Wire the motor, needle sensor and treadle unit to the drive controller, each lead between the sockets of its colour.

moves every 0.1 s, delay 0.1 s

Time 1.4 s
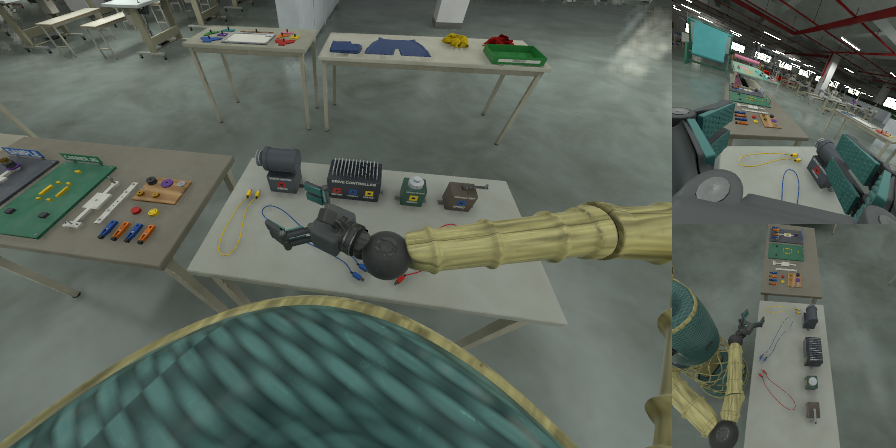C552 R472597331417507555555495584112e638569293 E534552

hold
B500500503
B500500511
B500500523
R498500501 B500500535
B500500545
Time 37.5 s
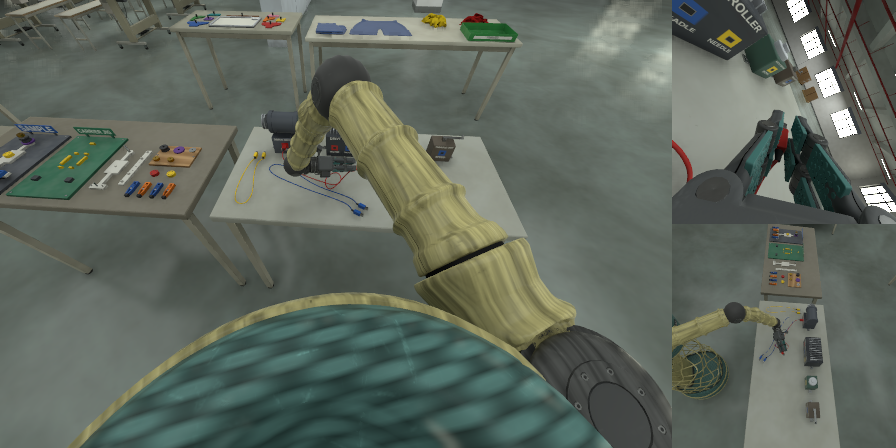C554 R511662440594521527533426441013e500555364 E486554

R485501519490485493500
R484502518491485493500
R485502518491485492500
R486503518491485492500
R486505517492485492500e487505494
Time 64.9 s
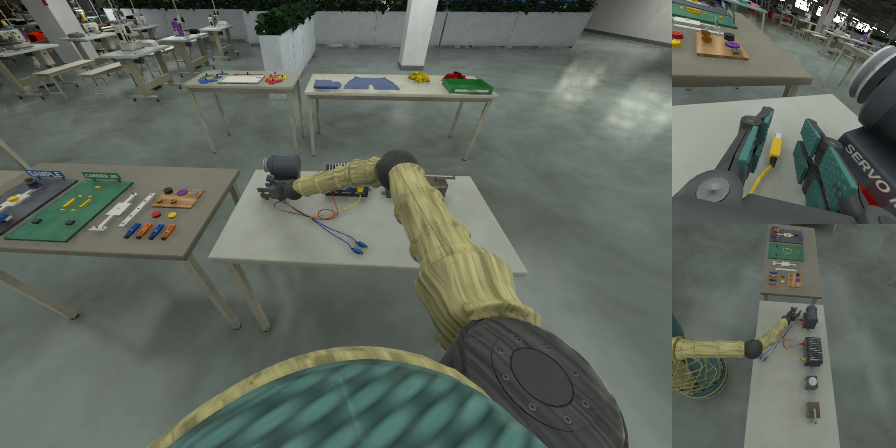C545 R411674477428542555560500580037e540591387 E470545

R495518503
R499516501
R501511499
R500506499
R499502500
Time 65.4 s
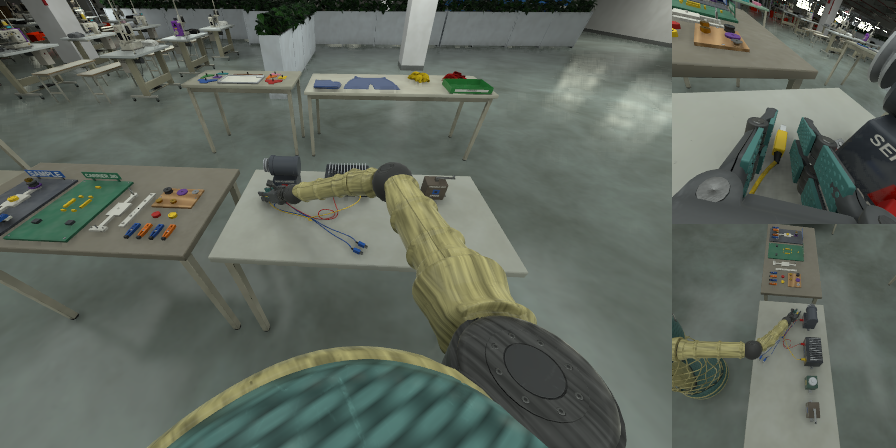C545 R410682478427542554560500580028e538601385 E470545

hold
hold
R500499499500500500472
hold
hold
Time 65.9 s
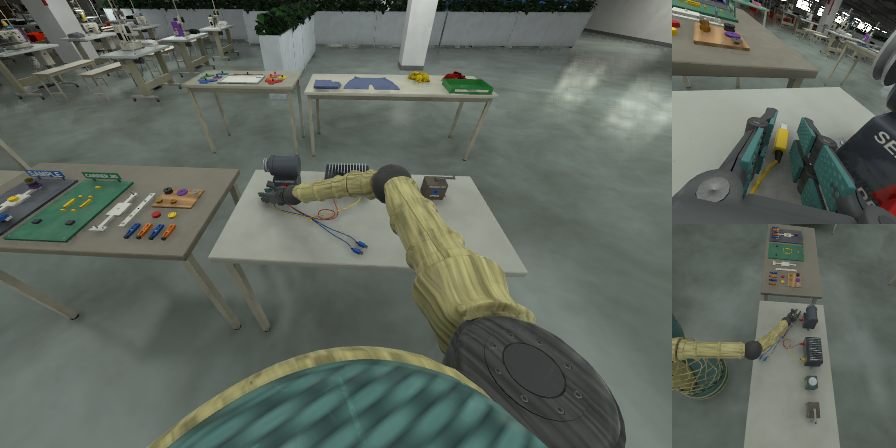C545 R409683478427542554560500580028e538602385 E470545

R500500500
hold
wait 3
R501500500
hold
hold
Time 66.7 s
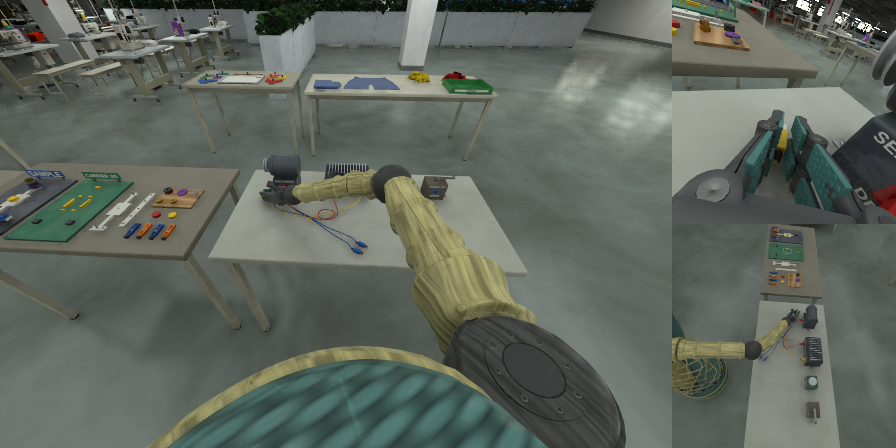C545 R410683478427542554560500580013e538602385 E470545

hold
R507490495502502497500
R517481492504504494500
R529476491505506490500e504433506
R537479490506507487500
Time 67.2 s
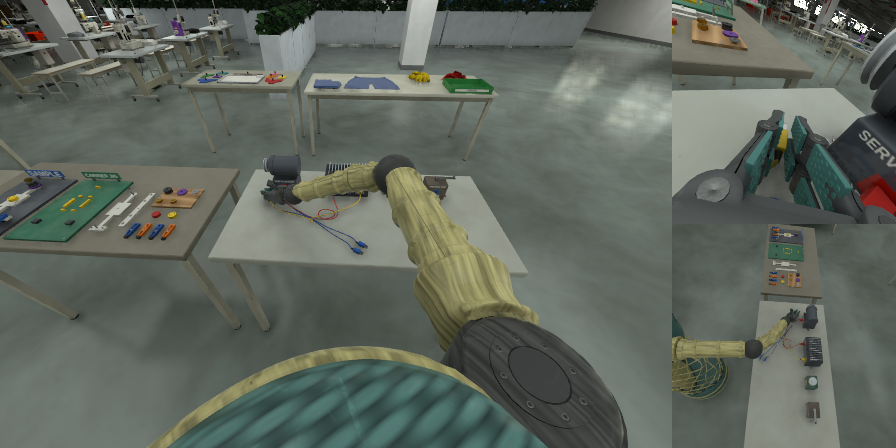C545 R415678476432543559563493578013e540585387 E470545

R545483490507507486500
R550486489506507486500
R553487489505507486500
R554488490505506487500
R554492490505506488500
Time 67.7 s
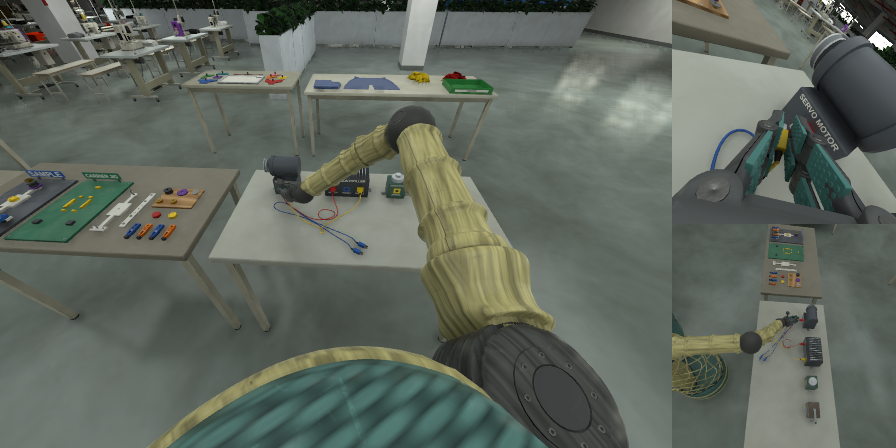C545 R440670470451550571567469568013e545557386 E470545

R553493490504506489500e512467493
R553493491504506490500e513472493
R553494491504505490500e515476493
R553495491504505490500e517479493
R554495491504505491500e518482493
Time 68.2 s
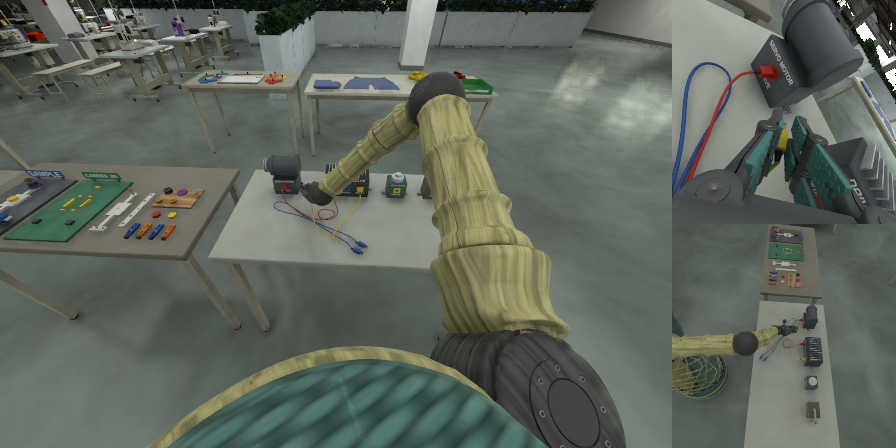C545 R466667466466551579566453559013e553545383 E470545

R554497491505505491500
R554498492505505490500
R554498493505505490500
R553498493505505491500
R554500492505506490500e513492495
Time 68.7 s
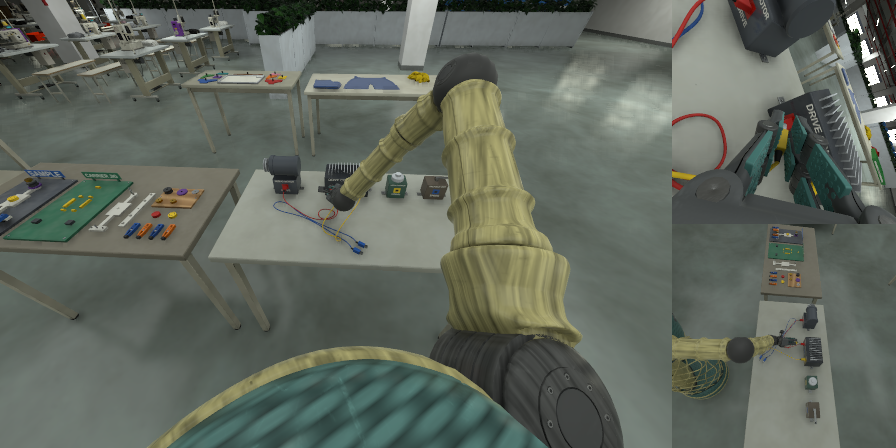C545 R495665462481549585561438549013e564537379 E470545

R554500493506506490500e510493496
R553501494506506489500e509496497
R553501494507506489500e508499498
R554502495507507488500
R554503496507507487500
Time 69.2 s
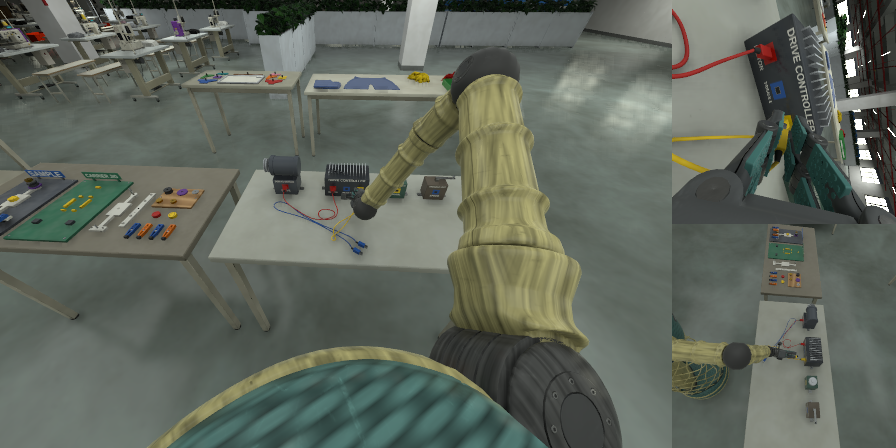C545 R524666458498541591552423536013e571535377 E470545

R553505497507508486500
R550506498508509485500
R545506499508509485500e485514508
R541506500507509484500
R534506502506510484500
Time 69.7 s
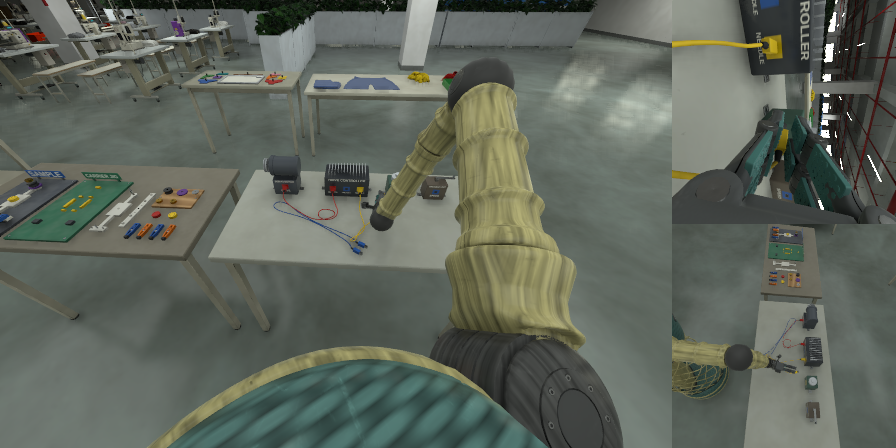C545 R552669457520526594534408518013e569540379 E470545

R529507503506510485500
R523509505505510485500
R518509506505510485500
R511508507504508487500
R506508507502506491500
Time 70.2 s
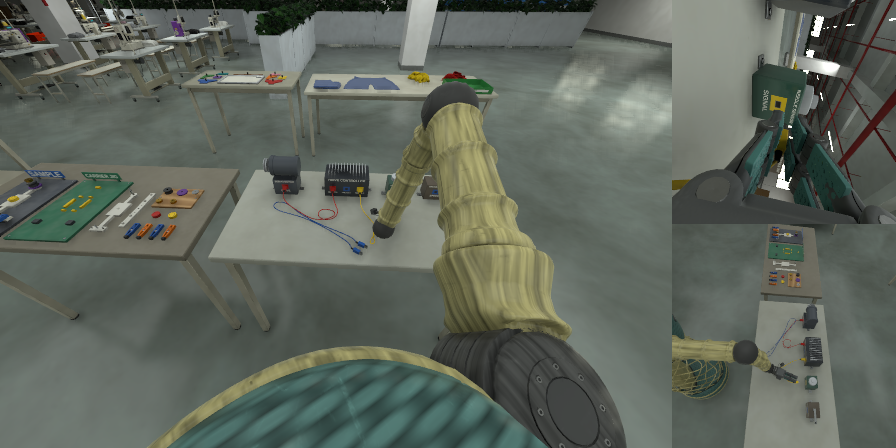C545 R567674459542508591509401505013e559552384 E470545

R502505504501504495500
hold
hold
hold
hold
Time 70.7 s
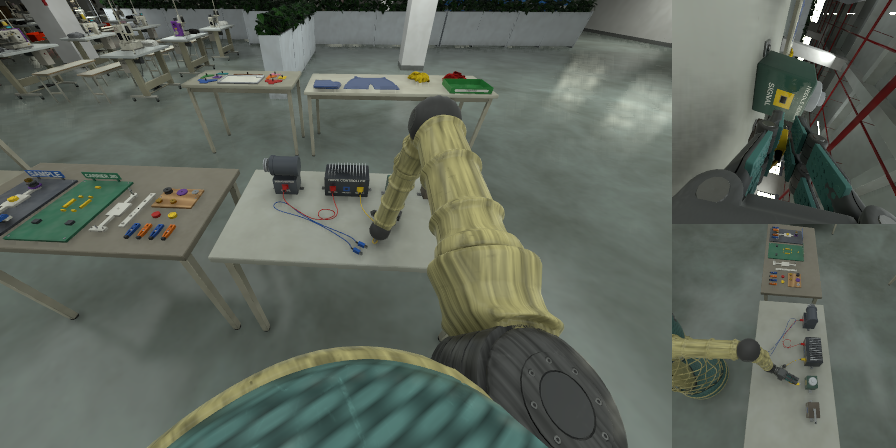C545 R569676461548502588500400503013e555558385 E470545

hold
R495503509
R491506517
R491506519
R494505515
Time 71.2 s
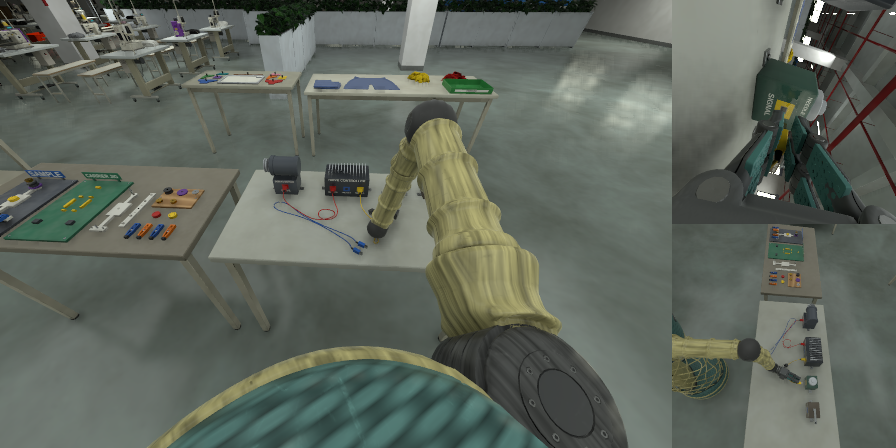C545 R567678467548502588500400502013e553561386 E470545

R497502511
R498500508
R499499506
R500499505
R500499505
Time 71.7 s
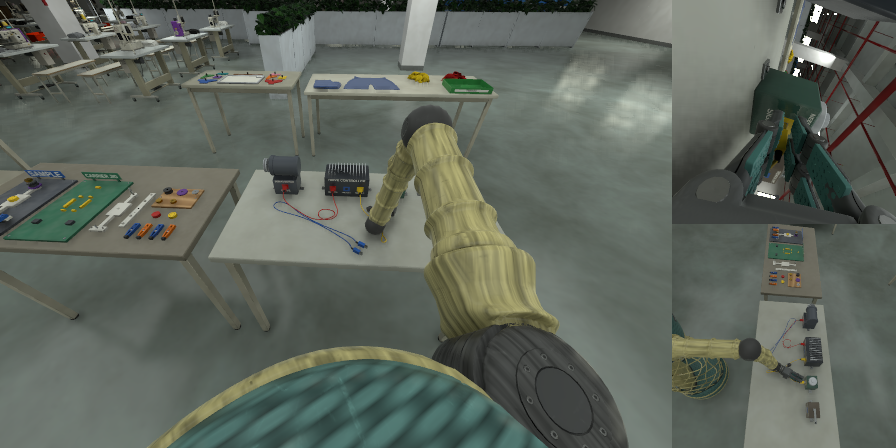C545 R566679472548502588500400503013e552563386 E470545

R500499505
hold
hold
R500500507
R500500511
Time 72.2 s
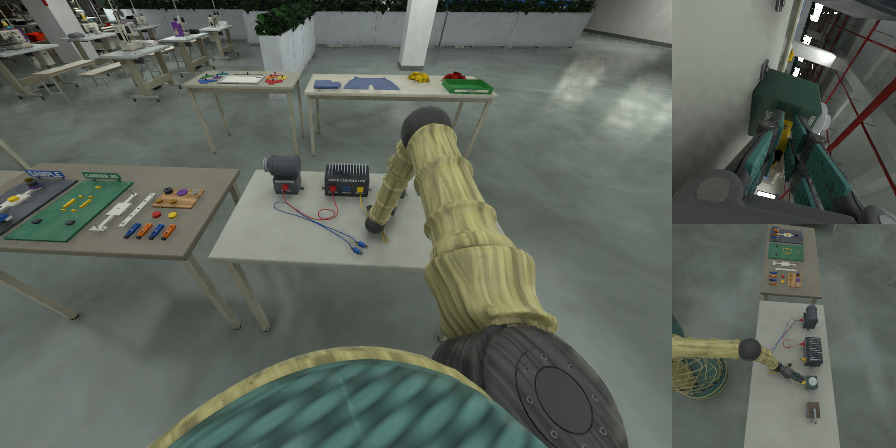C545 R566679473548502588500400502013e552564387 E470545

R500500512
R500499515
R501500513
R500499510
R500499505
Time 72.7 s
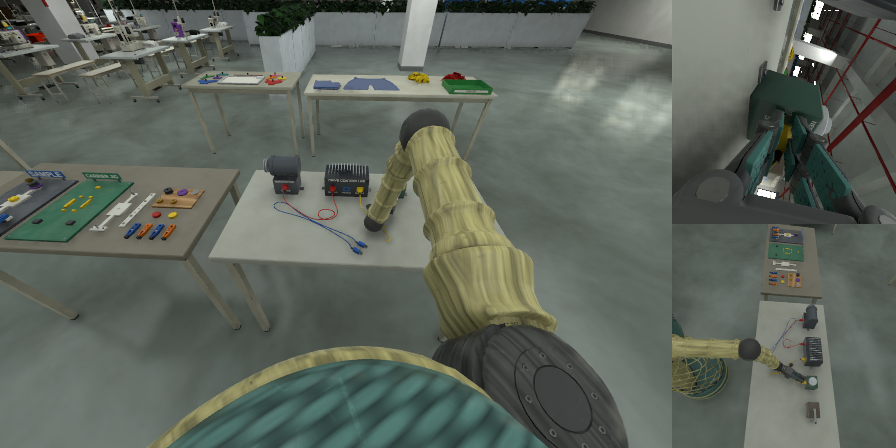C545 R566679476549502587500400502013e551565387 E470545

R499499501
R499499498
R499499497
R499499497e497498500
hold
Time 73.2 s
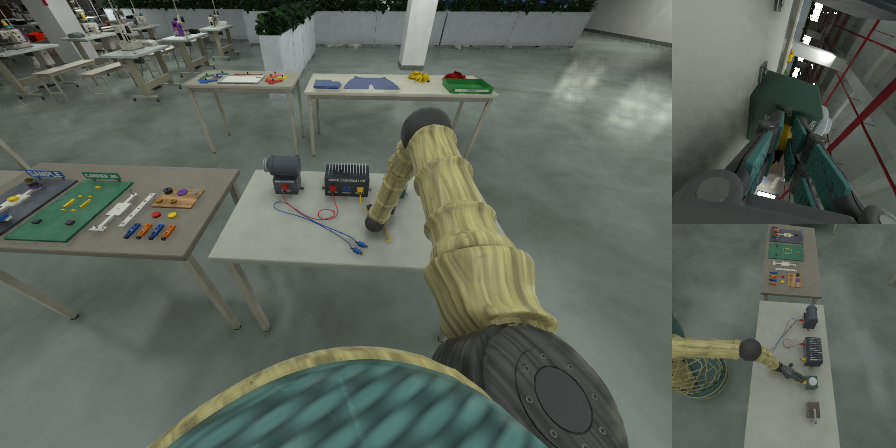C545 R566679475548502588500400502013e552564386 E470545

hold
R498499498
R498499499500500500515
hold
hold
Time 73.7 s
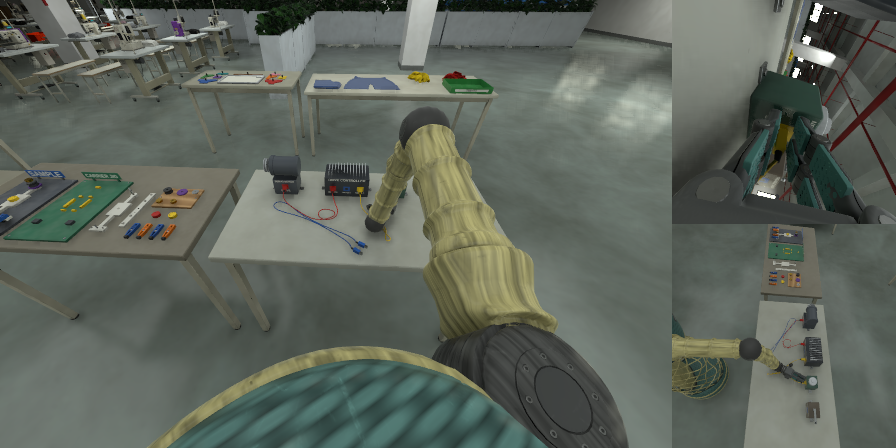C545 R566679475548502588501400502027e551564387 E470545

hold
R500499499
R496498494
R492497488
R489494484
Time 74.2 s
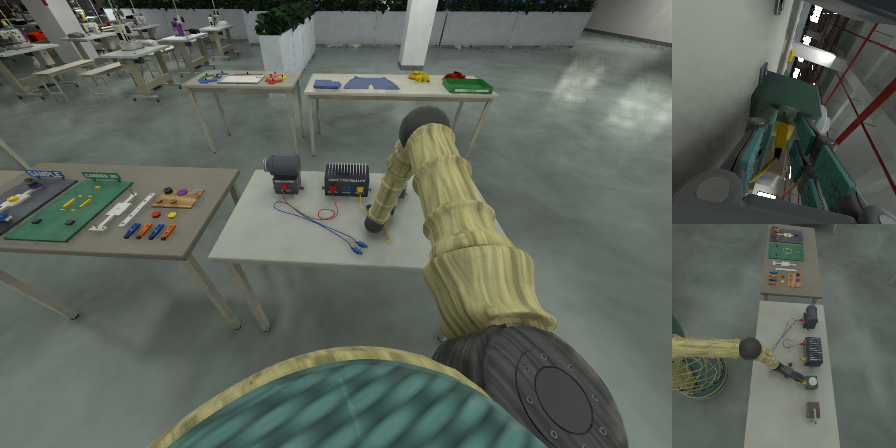C545 R564678472548502588501400502028e550563386 E470545

R489491482
R491479483
R494469486
R497476492
hold
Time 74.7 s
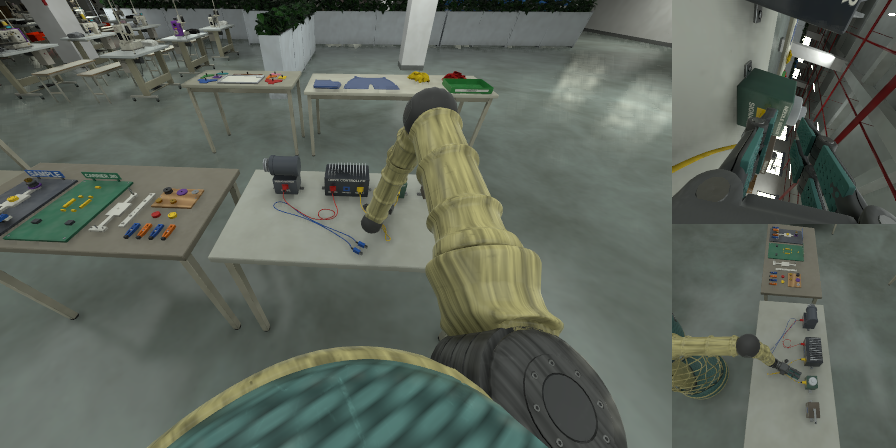C545 R560668465548503588501400503028e551552385 E470545

R500500500
hold
R499499499500501501500
R497497495501505504500
R494496490502509507500
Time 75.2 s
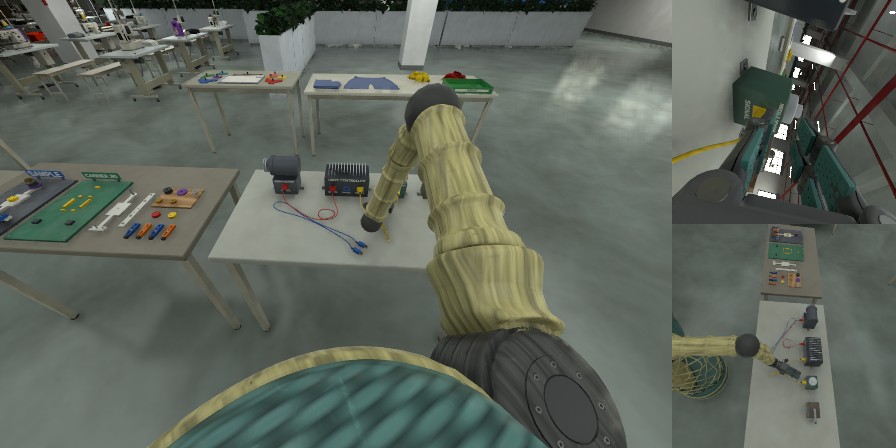C545 R560668464550503586503400502028e552552385 E470545

R491497487504511510500
R489496485505513511503
R488496484505514511500
R488496483506514511500
R488497482506515511500
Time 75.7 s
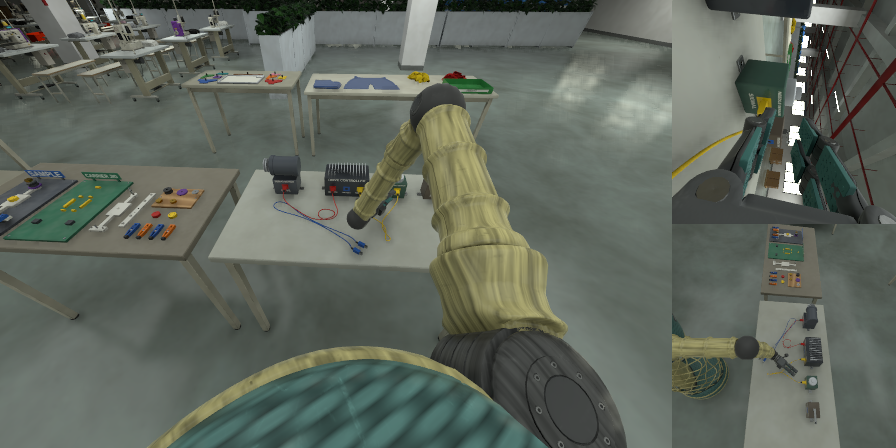C545 R555666457566508574521402492031e554552384 E470545

R487497482507515510500
R486497481507514509500
R486498480508514509500
R486497480508515509500e498505501
R486498480509515509503e488500501
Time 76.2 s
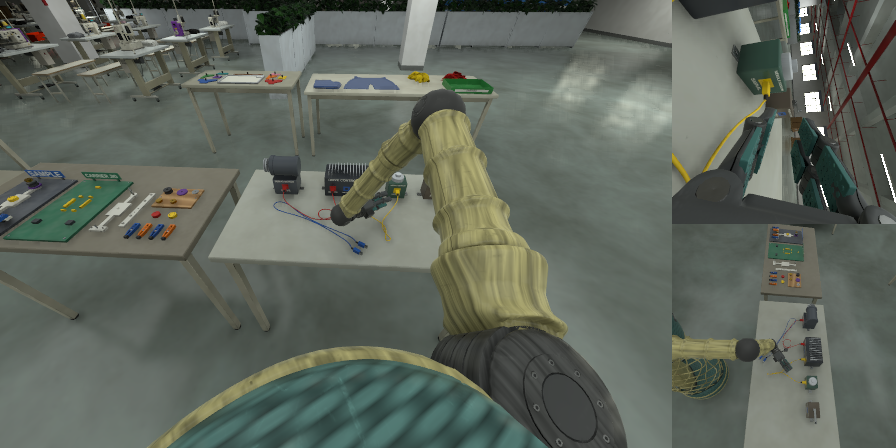C545 R547665446583515553535411470031e555555385 E470545

R486498480509515508500e474494501
R484499480509515507500e466490500
R484498480509515507500e464489499
R485499480510515507500e464490498
R486499480510515506500e465488496
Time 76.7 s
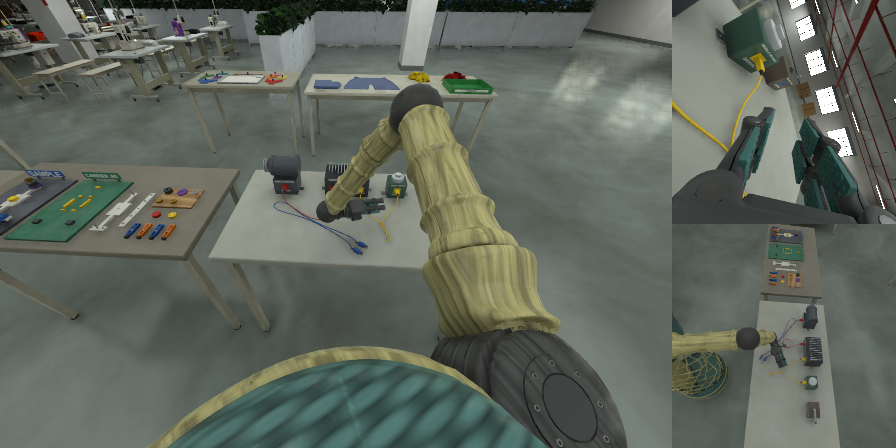C545 R539665435593520532535424446034e539551385 E470545

R486499480510515506500e472491496
R485499480510516506500e474493496
R486500480510516505503e478496497
R486501481511515504500
R486502481511515504500e490501499
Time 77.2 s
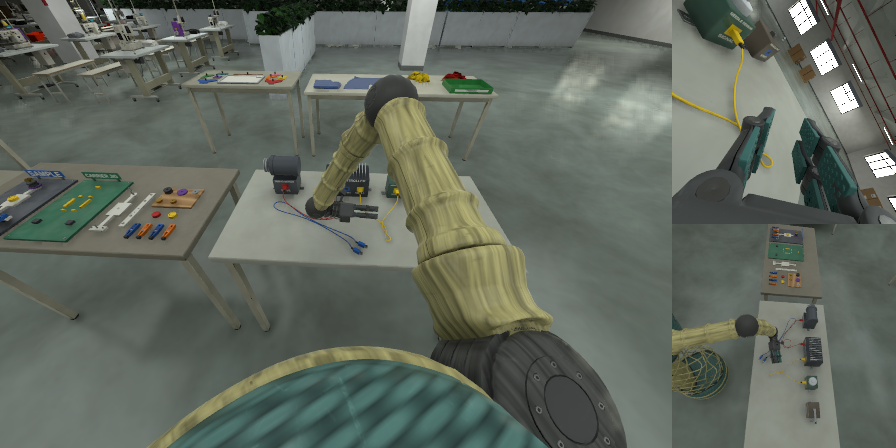C545 R532665425596525511525438426037e528548383 E470545

R487502481510516503500e491501499
R487501481511516502500e489499498
R487502482511515502500e484498497
R487503483511515502500e478495495
R487503483511516502500e484496496
